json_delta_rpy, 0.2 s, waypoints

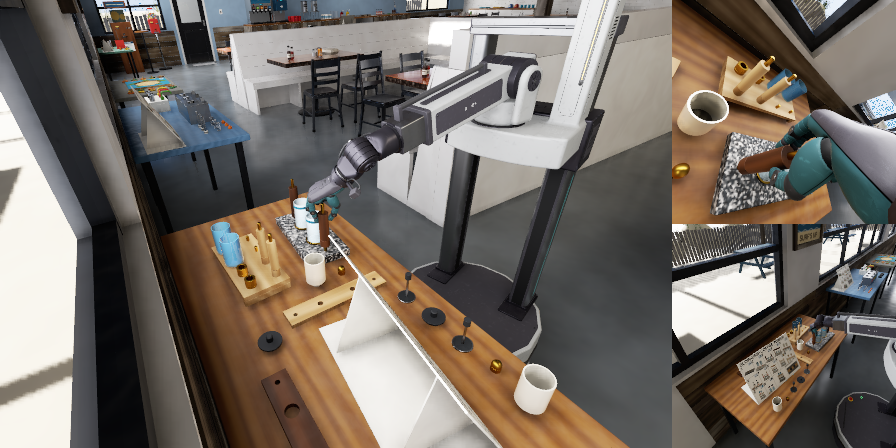R 607 -233 150, -18 -14 -97, 64 -77 -1, 23, tips 16 29 121, 23 68 123, 7 65 122, -8 29 64, -17 31 57. Base. Camera 1213 423 683, -60 -60 -53, -69 72 -4

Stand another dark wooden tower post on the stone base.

{"arm": {"position": {"x": -0.6, "y": 0.3, "z": -2.8}, "grip": 0.09, "thumb": {"thumb_x": 1.5, "thumb_y": 11.2, "thumb_z": -3.2}, "index": {"index_x": -1.1, "index_y": -7.7, "index_z": -1.3}, "middle": {"middle_x": -0.1, "middle_y": -4.2, "middle_z": -1.6}, "ring": {"ring_x": -0.4, "ring_y": 0.4, "ring_z": -1.5}, "little": {"little_x": 0.3, "little_y": 0.2, "little_z": 1.2}}}
